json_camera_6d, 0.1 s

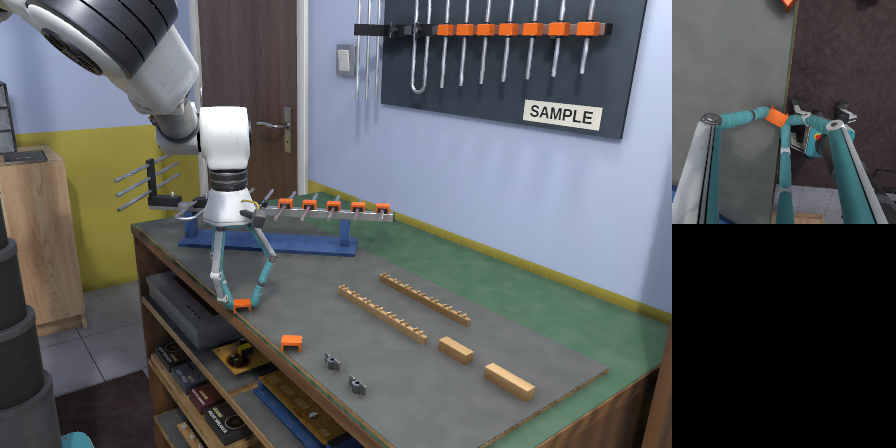R -175 133 941, -2 95 32, -98 5 -21, 18, tips 0 -31 201, 5 6 199, -5 6 199. Base. Camera 453, 2 -95 -32
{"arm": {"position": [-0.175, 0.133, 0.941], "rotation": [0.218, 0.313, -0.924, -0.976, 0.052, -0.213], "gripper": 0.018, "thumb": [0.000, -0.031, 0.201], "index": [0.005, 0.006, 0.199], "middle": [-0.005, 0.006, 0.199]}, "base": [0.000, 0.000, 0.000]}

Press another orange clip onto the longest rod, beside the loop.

{"arm": {"position": [-0.175, 0.133, 0.941], "rotation": [0.218, 0.313, -0.924, -0.976, 0.052, -0.213], "gripper": 0.016, "thumb": [0.000, -0.007, 0.195], "index": [-0.009, -0.015, 0.189], "middle": [0.009, -0.016, 0.189]}, "base": [0.000, 0.000, 0.000]}
